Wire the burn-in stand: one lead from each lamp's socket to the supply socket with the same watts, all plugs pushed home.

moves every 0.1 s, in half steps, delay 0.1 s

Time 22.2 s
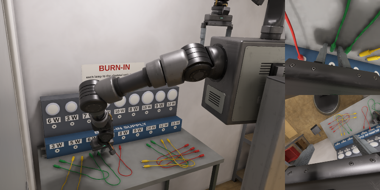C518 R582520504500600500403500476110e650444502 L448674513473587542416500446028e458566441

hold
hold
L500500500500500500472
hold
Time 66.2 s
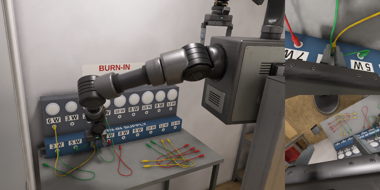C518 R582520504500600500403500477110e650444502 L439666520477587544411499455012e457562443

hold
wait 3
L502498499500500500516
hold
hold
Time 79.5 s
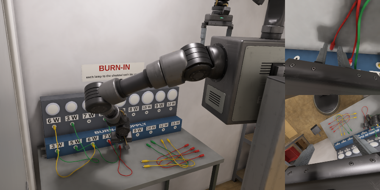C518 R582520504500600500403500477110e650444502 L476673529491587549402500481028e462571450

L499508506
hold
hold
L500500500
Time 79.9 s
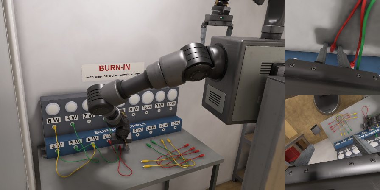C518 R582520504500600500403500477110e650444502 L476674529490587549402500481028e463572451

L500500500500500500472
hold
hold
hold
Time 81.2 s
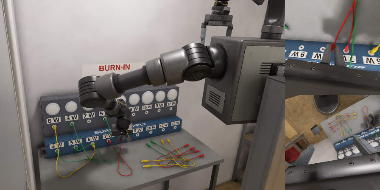C518 R582520504500600500403500477110e650444502 L476655524488587549403500476011e456560443

L455412456500486500500
L428438463500484500500
L402468475500484500500
L388496493500486500500
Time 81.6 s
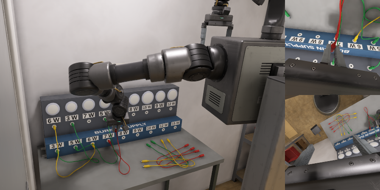C518 R582520504500600500403500477110e650444502 L466637514483586547406500466011e452545430

L384508511500486500500
L392510535500488500500
L407506559498488501500
L427502573498492501500
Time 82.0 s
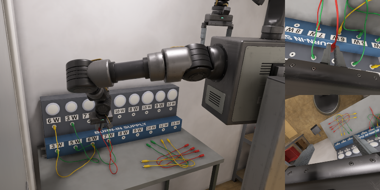C518 R582520504500600500403500477110e650444502 L443638518479587545409500458011e452546434

L451500571500494500500
L472498553
L489498526
hold
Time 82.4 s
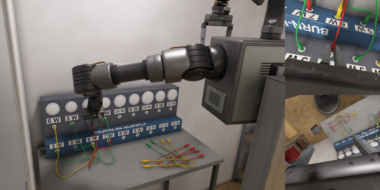C518 R582520504500600500403500477110e650444502 L434639530478587544411500455011e453550442

hold
hold
hold
hold
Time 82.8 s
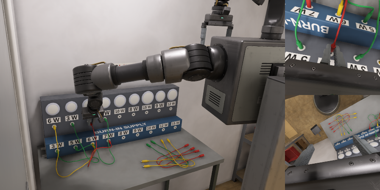C518 R582520504500600500403500477110e650444502 L434638530477587545411500455011e453551443

L501500502
hold
hold
hold
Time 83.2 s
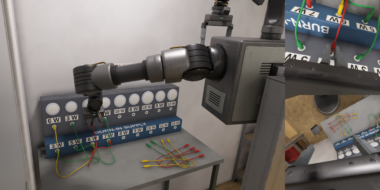C518 R582520504500600500403500477110e650444502 L434638531477587545411500455011e453551443

L497500510e501496512
L491500519
L489500523
L488500521501500502500
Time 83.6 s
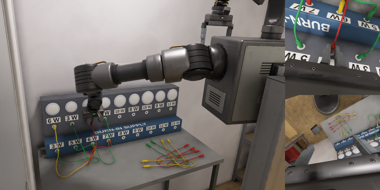C518 R582520504500600500403500477110e650444502 L433638533478587545411500455011e454550445

L488500524502500503500
L490498527
L491498524504500502500
hold
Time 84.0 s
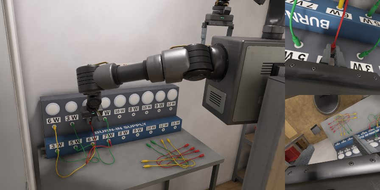C518 R583520503500600500403500476110e650444502 L431639535477587544411499455011e455552449

L494498519
hold
hold
L499500508503500500500
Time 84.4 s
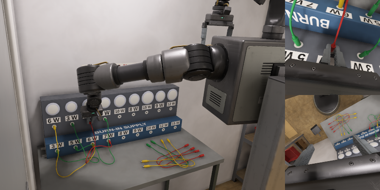C518 R583520503500600500403500476110e650444502 L431639535477587544411499455011e455552449

L503500500501500502500
L503500498
hold
hold
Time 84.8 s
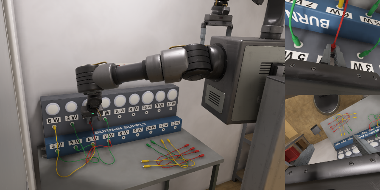C518 R582520504500600500403500477110e650444502 L431639535476586544411498454011e454551448

L503500500
hold
L503500500499502498517
hold
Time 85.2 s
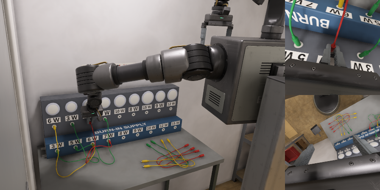C518 R582520504500600500403500477110e650444502 L431639535476586544411499455011e454552448

hold
hold
hold
hold
L506488488
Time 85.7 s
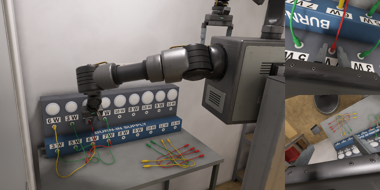C518 R582520504500600500403500477110e650444502 L431639535477587544411499455028e454552448

L516466471
L532458442
L552468412500502500500
L578490410500504500500
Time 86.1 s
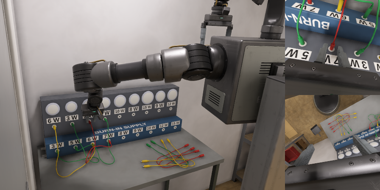C518 R582520504500600500403500477110e650444502 L436633528477587544411499455028e452546437

L603508441
L623522484500506497500
L630530518499506498500e507534540
L627532538500506500500e512544563
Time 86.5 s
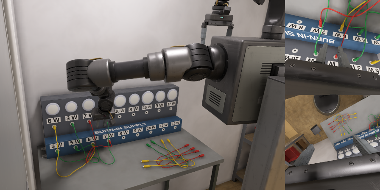C518 R582520503500600500403500477110e650444502 L456635517478587545409499458028e452547435

L626530543500506500500
L627528540500506500500
L629528539500506500500
L627528540500508500500
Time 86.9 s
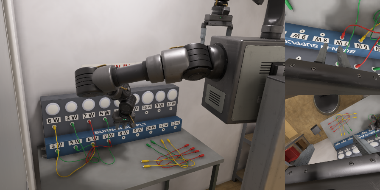C518 R582520504500600500403500477110e650444502 L479640525480587546408499461028e455555446

L625528542499508498500e549556596
L628528542499506498500e558554602
L625528542500506500500e570556598
L630530541500506500500e580558595
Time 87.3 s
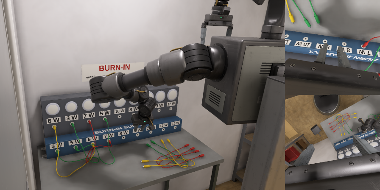C518 R582520504500600500403500477110e650444502 L504646533482587547406499466028e465567465

L624530540500506500500e587554587
L621536540e591554577
L613550538500504500500e591550562
L584560530e569538539
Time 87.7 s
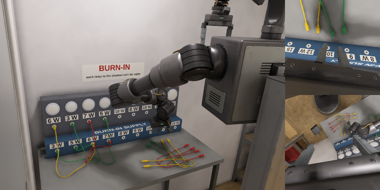C518 R582520504500600500403500477110e650444502 L530652541484587548405500469028e482579483

L545566521500502500500e540524517
L516554511e515510504
L501528504
hold
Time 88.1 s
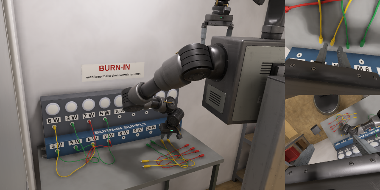C518 R582520504500600500403500477110e650444502 L542665546485587547404499471028e493584488

hold
hold
hold
hold
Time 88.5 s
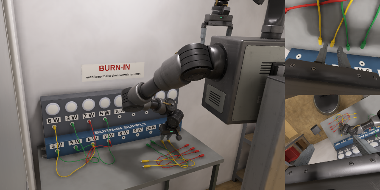C518 R582520504500600500403500477110e650444502 L541665546485587548404499471028e493584488

L499500498
L498500497
hold
hold
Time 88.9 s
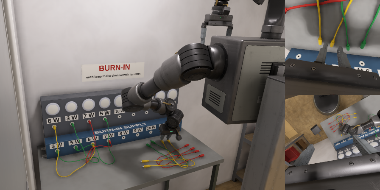C518 R582520504500600500403500477110e650444502 L541665546485587548404500471028e492584488

hold
L496518515
L493536530
L489544536
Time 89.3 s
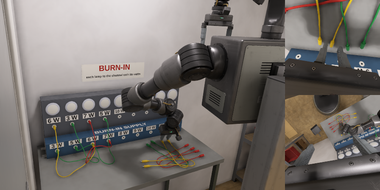C518 R582520504500600500403500477110e650444502 L541667547485587548404500471028e493584488

L491538532
L496522518
hold
hold
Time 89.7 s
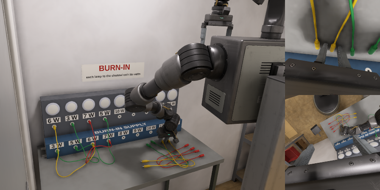C518 R582520504500600500403500477110e650444502 L539674553485587547404499471028e496585490

hold
hold
L500500500500500500472
hold
hold
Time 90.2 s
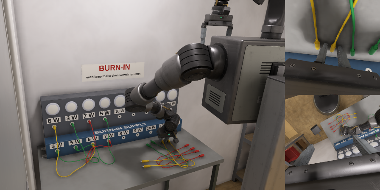C518 R582520504500600500403500477110e650444502 L539674553485587548404500471028e496585490

hold
hold
hold
L498484497
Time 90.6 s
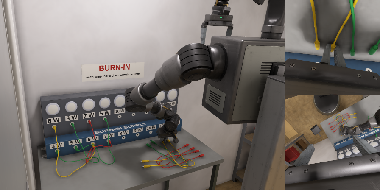C518 R582520504500600500403500477110e650444502 L539674553485587548404500471012e496585490

L492458493500498500500e479486498
L473442480500494500500e460478487
L444448457500490500500e442478466
L416466440500486500500e430478445
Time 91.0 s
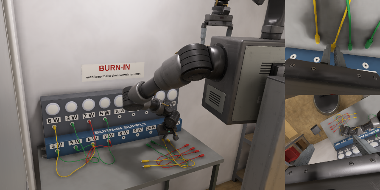C518 R582520504500600500403500477110e650444502 L537667551485587548405500469012e492583489

L401486437500484500500e427478435
L397500454500484500500e436476440
L395510483500486500500e451474457
L410514517500488500500
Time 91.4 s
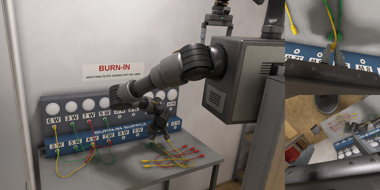C518 R582520504500600500403500477110e650444502 L516663540479587546409500459012e476577476

L439512542
L466508542
L486502525
hold
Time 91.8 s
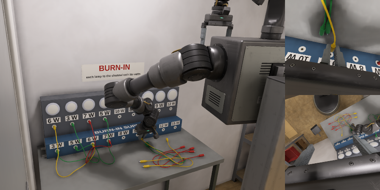C518 R582520504500600500403500477110e650444502 L505666546478587544411500455012e475575476

hold
hold
hold
hold
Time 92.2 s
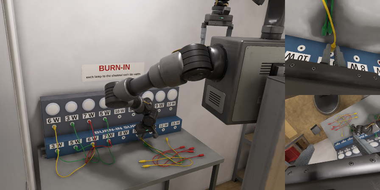C518 R582520504500600500403500477110e650444502 L505666547478587545411500455012e475575477

L496500511
L491500519
L488498524
L489498523501498502500
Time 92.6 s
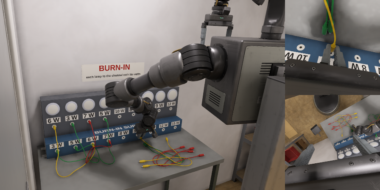C518 R582520504500600500403500477110e650444502 L504666549478587545411500455012e476575478

L488500524504498502500
L487500527
L488500524
L488500524504500502500
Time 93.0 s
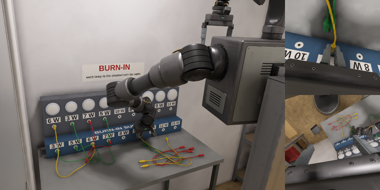C518 R583520503500600500403500476110e650444502 L502666551477586545411500455012e477575479

hold
hold
hold
L496500508503500500500e500494503
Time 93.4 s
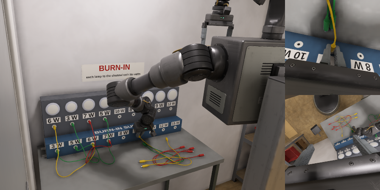C518 R582520503500600500403500476110e650444502 L502666552477586545411499455012e477575479

L500500500500500500500
L500500497
hold
L502500499
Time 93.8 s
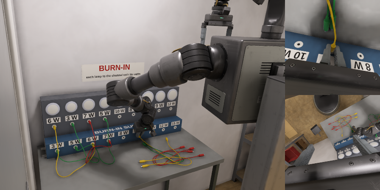C518 R582520505500600500403500477110e650444502 L502666552477587545411499455012e476574479

hold
hold
L502500499500500500516
hold
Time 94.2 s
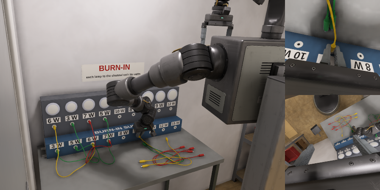C518 R582520504500600500403500477110e650444502 L502666552477586545411499455012e477575479

hold
hold
hold
hold
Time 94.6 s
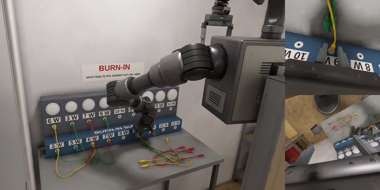C518 R582520504500600500403500477110e650444502 L502666551477586545411499455028e477575479

L504488492
L515466479
L535462459
L561478445e500508493
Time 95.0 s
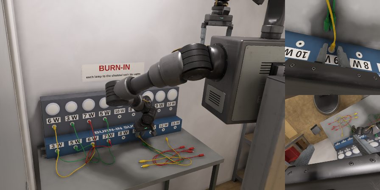C518 R582520504500600500403500477110e650444502 L504662549477586545411499455028e475574477

L567508443
L553528461
L532534479
hold
